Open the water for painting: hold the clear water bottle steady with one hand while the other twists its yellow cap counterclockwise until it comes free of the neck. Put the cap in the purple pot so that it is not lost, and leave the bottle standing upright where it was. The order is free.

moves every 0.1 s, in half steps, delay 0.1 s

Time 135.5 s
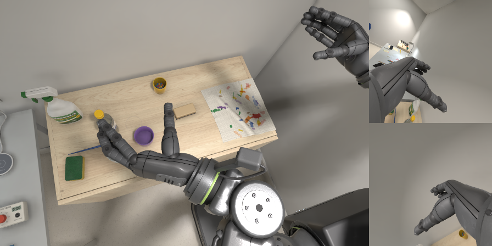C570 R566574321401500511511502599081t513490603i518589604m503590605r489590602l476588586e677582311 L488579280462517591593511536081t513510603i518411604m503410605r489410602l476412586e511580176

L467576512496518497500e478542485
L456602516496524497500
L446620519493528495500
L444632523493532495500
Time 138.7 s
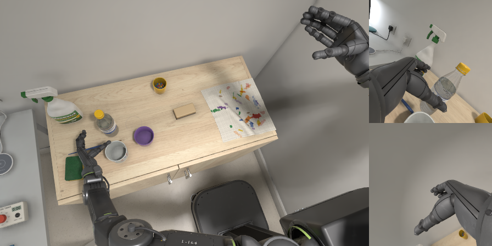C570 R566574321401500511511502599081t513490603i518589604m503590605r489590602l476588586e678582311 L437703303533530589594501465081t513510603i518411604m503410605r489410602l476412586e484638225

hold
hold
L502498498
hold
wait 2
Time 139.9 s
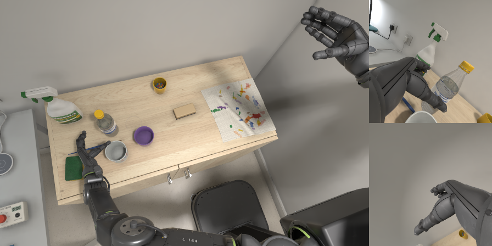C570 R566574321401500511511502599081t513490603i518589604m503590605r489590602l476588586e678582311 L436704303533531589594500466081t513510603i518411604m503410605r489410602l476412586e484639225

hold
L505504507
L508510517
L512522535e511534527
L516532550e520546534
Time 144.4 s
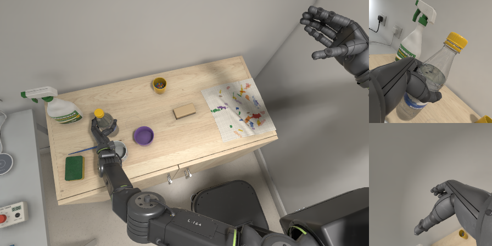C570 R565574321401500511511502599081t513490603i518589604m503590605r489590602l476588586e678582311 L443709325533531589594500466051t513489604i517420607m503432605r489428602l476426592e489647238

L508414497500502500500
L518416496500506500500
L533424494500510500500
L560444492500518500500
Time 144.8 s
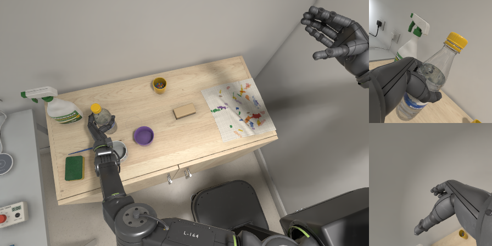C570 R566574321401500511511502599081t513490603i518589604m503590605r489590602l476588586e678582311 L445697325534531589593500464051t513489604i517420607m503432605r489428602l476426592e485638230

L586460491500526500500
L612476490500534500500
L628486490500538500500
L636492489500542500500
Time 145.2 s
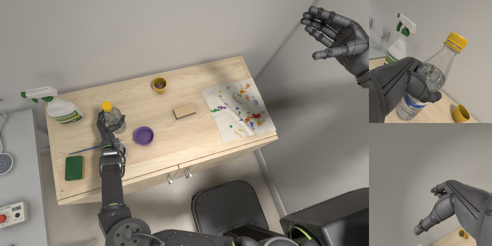C570 R565574321401500511511502599081t513490603i518589604m503590605r489590602l476588586e678582311 L460693324547531583587500451051t513489604i517420607m503432605r489428602l476426592e483634223

L640494488502544500500e497488490
L640496488502544500500
L642496490500544500500
L642498490500544500500t501474495i500505501l501502500
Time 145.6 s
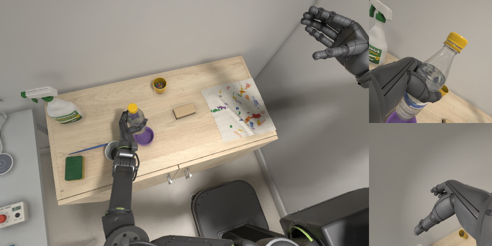C570 R565574321401500511511502599081t513490603i518589604m503590605r489590602l476588586e678582311 L481692322564531570574500433051t513489604i517420607m503432605r489428602l476426592e483632221

L642496490500544500500
L642498488500544500500
L640496488500544500500l501503501
L642498490500544500500
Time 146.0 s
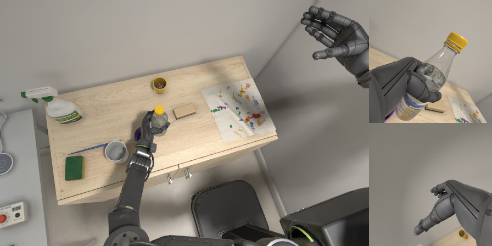C570 R566574321401500511511502599081t513490603i518589604m503590605r489590602l476588586e678582311 L503692320578531554557500418051t513489604i517419607m503432605r489428602l477427592e483632221

L642498490500542500500
L638500491500542500500
L632504491500540500500
L614516492500534500500
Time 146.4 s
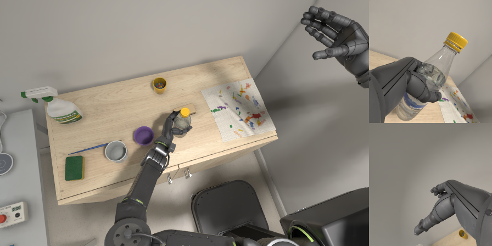C570 R566574321401500511511502599081t513490603i518589604m503590605r489590602l476588586e677582311 L525692318588531536538500407051t513489604i517420607m503432605r489428602l477427592e483632226

L592532492500528500500
L562552494500518500500
L536568495
L518572498t500474495i500504501m501511498l501502500
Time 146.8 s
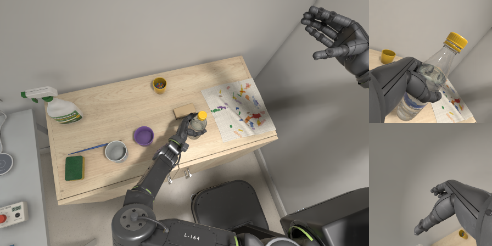C570 R566574321401500511511502599081t513490603i518589604m503590605r489590602l476588586e677582311 L536699317592530525526500403051t513489604i517420607m503432605r489428602l477427592e485637234

L510570497500502502500
L506558497
L504546498
L502530498t502474495l500503501
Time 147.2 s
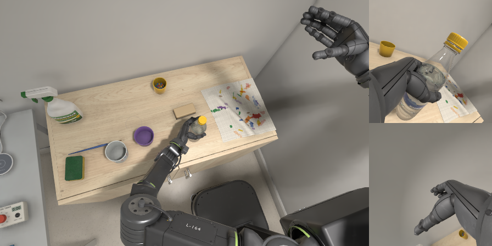C570 R565574321401500511511502599081t513490603i518589604m503590605r489590602l476588586e677582311 L537710317592530524525500403053t512489604i517417606m503432606r489428602l477426591e488643238

L502520498
hold
hold
hold
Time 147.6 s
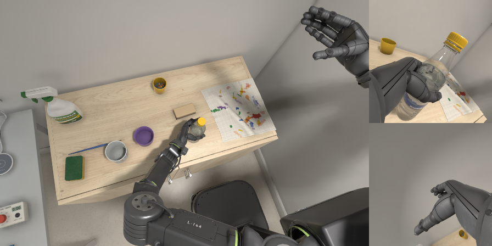C570 R566574321401500511511502599081t513490603i518589604m503590605r489590602l476588586e677582311 L537712317592531524525501403053t513489604i517417606m504432606r489428602l477427592e488644239

L504500499498500500500
hold
hold
hold
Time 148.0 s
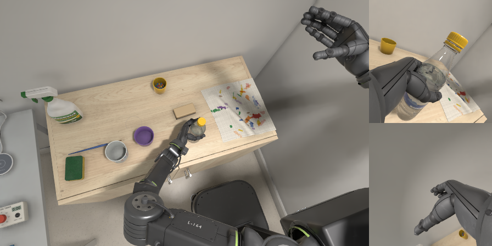C570 R566574321401500511511502599081t513490603i518589604m503590605r489590602l476588586e677582311 L537712317592531524525500403053t513489604i517417606m504432606r489428602l477427592e488644239

Lt500480497i500505501m500508499r500503500l500502500
L502500498t500493500i500502501m500503500r500501500l500501500
Lt500501500i500499500m500499500r500499500l500499500
Lt500501500i500499500m500499500r500499500l500498500
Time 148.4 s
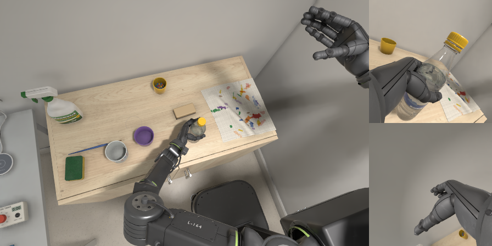C570 R566574321401500511511502599081t513490603i518589604m503590605r489590602l476588586e677582311 L537712317592531524525500403057t513492604i517415606m504431606r489428602l477426592e488644239

Lt500499500i500499500m500498500r500498500l500499500
Lt500499500m500498500r500497500l500498500
L504500499t500505500m500493500r500493500l500495498
Lt500515500i500499500m500485500r500489500l499491496
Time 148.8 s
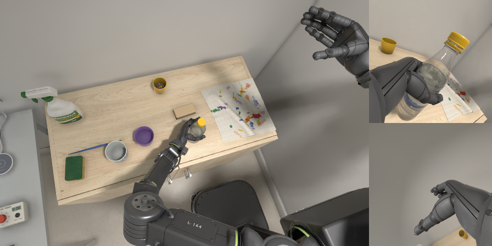C570 R566574321401500511511502599081t513490603i518589604m503590605r489590602l476588586e677582311 L537712317592531524525500403062t513495604i518414605m504427606r489423602l477423591e488644239

Lt500520497i500498499m500483499r500489500l500492497
Lt500517495i500497499m500488499r500492500l500493497
Lt500510495i500497499r500495500l500494497
Li500499500
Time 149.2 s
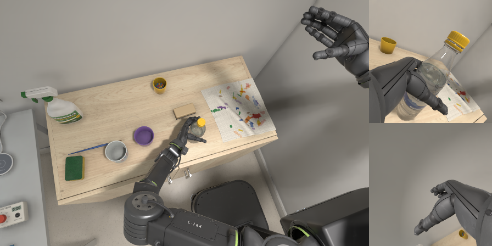C570 R566574321401500511511502599081t513490603i518589604m503590605r489590602l476588586e677582311 L537713317592531524525500403081t513517600i518410604m504411605r489411603l477414587e488644239

R502500498 Lt500499501
R498510500499498496500 Lt500494503
R492522503497494492500 Lt500493503
R483546506494490485500 Lt501496502
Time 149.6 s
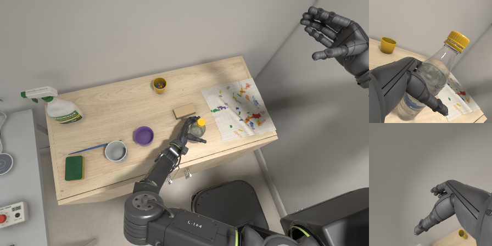C570 R565575321401502510510503599081t513490603i518589604m503590605r489590602l476588586e677582311 L537713317592531524525500403081t513512602i518411604m504411605r489410603l477412585e488644239

R473570511491484477500 Lt500498501
R463594513488478469500e486520516
R457612513488472465500
R457622509485468464500 L500498498
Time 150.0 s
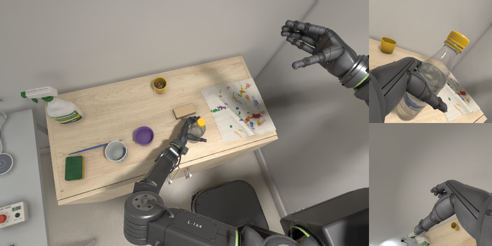C570 R559589323401516499501507600081t513490603i518589604m503590605r489590602l476588586e675585313 L537713317592531524525500403081t513511603i518411604m504411605r489410603l477412585e488644239

R458628503484464466500 L496498497
R461632497482460470500e477536523 L481496492
R463634493483458474500e475538523 L464494486
R466636488483456478500e473542524 L441488481
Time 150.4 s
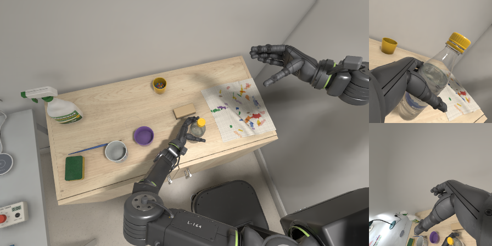C570 R552610323408532478483518597081t513490603i518589604m503590605r489590602l476588586e671591317 L535712317592531524525500403081t513511603i518411604m504411605r489410603l477412585e488644239

R467638482482454484500e469548524 L427482477498498500500
R471642477481454492500e467558524 L424466473494492499500
R473644477480454501500 L434450470490484499500
R477648477481458510500 L454428470482474500500
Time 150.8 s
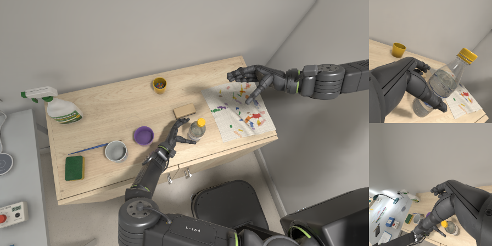C570 R547632319419534452461529587081t513490603i518589604m503590605r489590602l476588586e666600321 L523708313591531526528497404081t513511603i518411604m504410605r489410603l477412585e485639233

R479650478484462518500 L474408469478468501500
R484652484489472526500 L492394471474462499500
R491650489492482531500 L502390471472460500500
R498628496496492529500 L507406477476466499500
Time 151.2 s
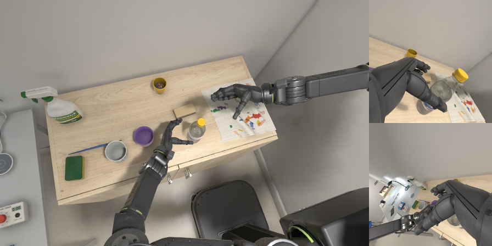C570 R544655316426521436443530576081t513490603i518589604m503590605r489590602l476588586e662621325 L519694309585536539547485413081t513511603i518411604m504410605r489410603l477412585e482630214

R502602502499500524500 L515428478479476497500
R505578505502506518500 L516446482484484498500
R505568505504508516500 L513450488488484500500
R505568505504510516500e511614462 L511448491488482502500e506490469
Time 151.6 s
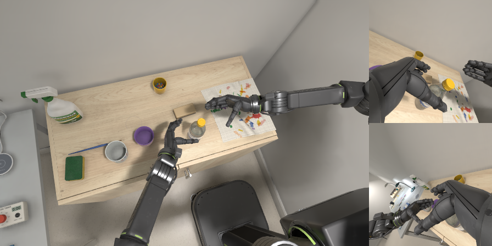C570 R544669317424513437440522577081t513490603i518589604m503590605r489590602l476588586e664644322 L520683306580540545557475421081t513511603i518411604m504411605r489410603l477412585e484628203

R509588511508518517500 L515432490484474502500e506484465
R516608516514526518500e510602448 L523410487480466501500e507466473
R527630519520534516500e517680383 L524404485478464499500e505470477
R533636524524540513500e515676363 L528410482478466499500
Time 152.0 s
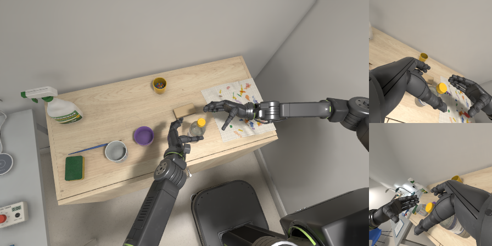C570 R544681318419508442444514581081t513490603i518589604m503590605r489590602l476588586e666662314 L522672305572545553569469434081t513511603i518411604m504410605r489410603l477412585e485625198

R538638527525544507500e514670355 L522432485482474498500
R537616522523538503500e508628374 L519452490484482498500
R526570511514524500500e502570419 L511472495478480489500
R515538504e498536454 L508486497466474474500
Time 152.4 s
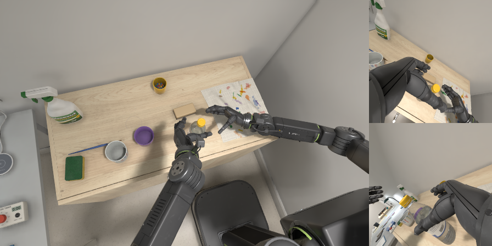C570 R549700322409512461461501592081t513490603i518589604m503590605r489590602l476588586e668683295 L525663303565550557576461448081t513511603i518411604m504410605r489410603l477412585e485623197

Re497516476 L504494499448458454500
R504506501 L504498499429446436500
L506500499416436426500
L506498499411432421500
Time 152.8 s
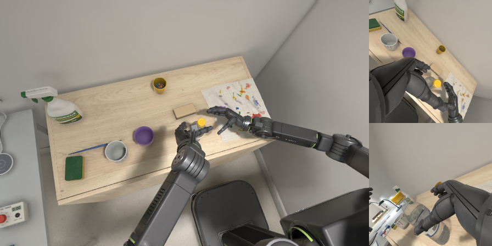C570 R549702322408512463463500593081t513490603i518589604m503590605r489590602l476588586e667685293 L524662304564550558568428486081t513511603i518411604m504410605r489410603l477412585e483624205

L506496499409432419500
L506496497409430417500
L506496497407430417500
L506496499407430417500e500508561
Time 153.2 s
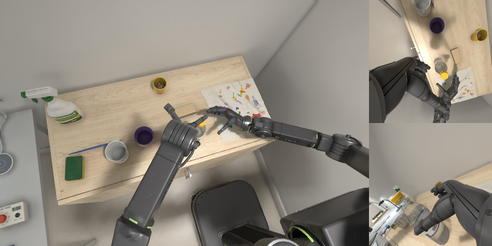C570 R549702323408512463463500593081t513490603i518589604m503590605r489590602l476588586e667685292 L525662303564550559525414545081t513511603i518411604m504410605r489410603l477412585e482625217

L506498499407430417500e501496552
Re498494502 L504498499409430417500e501484540
Re498496502 L502498500409430419500e502482530
L500498500409430419500
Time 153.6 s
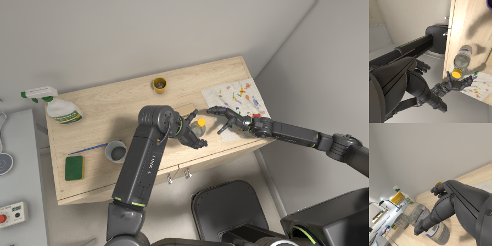C570 R549702323408512463463500593081t513490603i518589604m503590605r489590602l476588586e667685292 L525662303565550558467449580081t513511603i518411604m504410605r489410603l477412585e482624223

L502498500409430419500
L502498500409430419500
L502498500409428419500
L502498498409428419500
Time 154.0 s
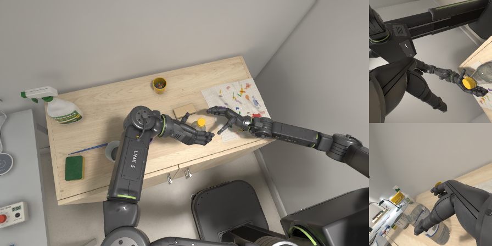C570 R549702323408512463463500593081t513490603i518589604m503590605r489590602l476588586e667685292 L525662303564550558429513569081t513511603i518411604m504410605r489410603l477412585e482626224

L502498498409428419500
L502500498411428419500
L502500498411428417500
L502500498411428417500
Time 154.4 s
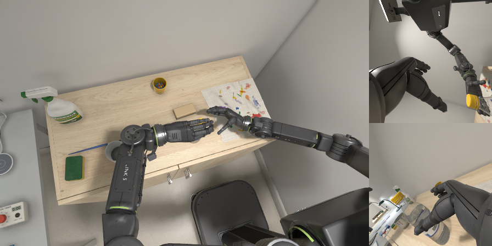C570 R549702322408512463463500593081t513490603i518589604m503590605r489590602l476588586e667685292 L525662304564551558429568519081t513511603i518411604m504410605r489410603l477412585e482629216

L502500498409428417500
L502500498409428419500
L501500496409428419500
L501502496409430419500
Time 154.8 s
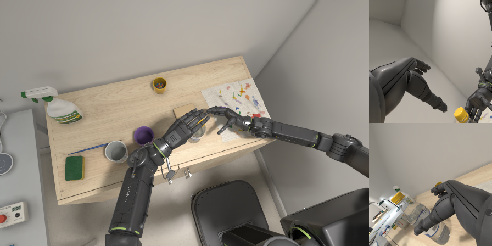C570 R549702322408512463463500593081t513490603i518589604m503590605r489590602l476588586e667685293 L525662304564550558471586458081t513511603i518411604m504410605r489410603l477412585e483627205

L503502496414434422500
L503502496418438428500e513486446
L505502495427444437500
L507502493439456449500
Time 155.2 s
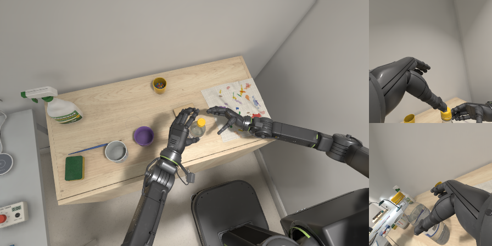C570 R549702322408512463463500593081t513490603i518589604m503590605r489590602l476588586e667686293 L524662304564549559524559423081t513511603i518411604m504410605r489410603l477412585e485625196

L509500493453468460500
L509502495468486474500
L504500501482500486500
L501502506489512493500
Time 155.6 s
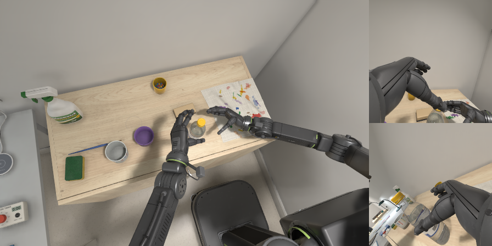C570 R549702322408512463463500593081t513490603i518589604m503590605r489590602l476588586e668686293 L525662304566550556543536417081t513511603i518411604m504410605r489410603l477412585e486624194

L495504511492518497500
L493506511492520497500
L492510515492522497500
L492514517488526498500
